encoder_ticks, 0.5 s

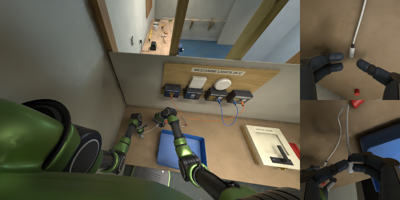R joints -27 11 79 37 -74 125, 458 53 145, -17 0 -99, -17 -99 3, 4, tips 0 -11 127, 12 9 129, -12 11 130. L joints 2 -5 81 22 -106 46, 359 209 47, -2 11 -99, -69 -72 -7, 24, tips 0 21 130, 12 -20 131, -12 -20 131. Torso joints 824. Base. Camera 101 22 1022, 56 17 -81, 29 -96 0
1743,2174,2942,2467,1205,3465,4,0,-11,127,12,9,129,-12,11,130,2075,1995,2972,2294,844,2573,24,0,21,130,12,-20,131,-12,-20,131,824,0,0,2048

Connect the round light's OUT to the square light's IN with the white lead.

1743,2174,2941,2467,1205,3465,0,0,4,116,12,-2,122,-12,-3,122,2087,2059,2795,2302,909,2510,24,0,21,130,12,-21,131,-12,-20,131,824,0,0,2048
